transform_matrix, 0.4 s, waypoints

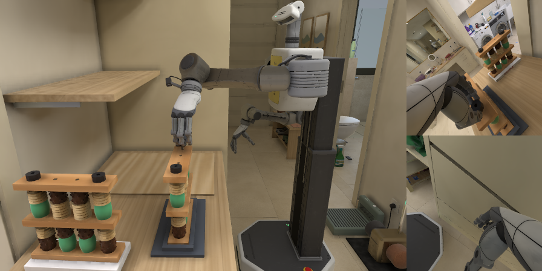R 223 -246 792, -38 0 -93, 93 2 -38, 104, tips 9 -10 133, 25 112 135, 7 113 135, -11 113 131. L 526 573 1128, 0 0 -100, -18 -98 0, 21, tips 15 -32 134, 25 -70 135, 6 -69 135, -12 -64 131. Base. Camera 446 1361 1400, 2 -95 -31, -100 -2 -1
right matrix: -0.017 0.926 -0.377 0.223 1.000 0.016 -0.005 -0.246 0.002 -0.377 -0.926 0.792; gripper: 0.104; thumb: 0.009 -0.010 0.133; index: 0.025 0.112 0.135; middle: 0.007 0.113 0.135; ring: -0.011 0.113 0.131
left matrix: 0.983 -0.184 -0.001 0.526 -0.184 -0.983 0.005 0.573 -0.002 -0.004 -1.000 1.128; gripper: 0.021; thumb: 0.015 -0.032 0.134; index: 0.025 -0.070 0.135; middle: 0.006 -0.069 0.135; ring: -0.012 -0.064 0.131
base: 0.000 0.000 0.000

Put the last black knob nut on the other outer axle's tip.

right matrix: -0.016 0.926 -0.377 0.223 1.000 0.016 -0.005 -0.246 0.001 -0.377 -0.926 0.792
left matrix: 0.983 -0.184 -0.001 0.525 -0.184 -0.983 0.004 0.574 -0.002 -0.004 -1.000 1.122; gripper: 0.006; thumb: 0.015 -0.051 0.128; index: 0.023 -0.056 0.132; middle: 0.006 -0.063 0.133; ring: -0.012 -0.065 0.131
